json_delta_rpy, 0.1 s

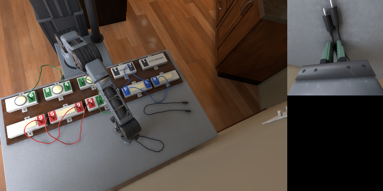R 643 111 4, -1 0 -100, -63 78 0, 14. Base. Camera 774 31 867, -33 26 -91, 41 91 11

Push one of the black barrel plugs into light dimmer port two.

{}
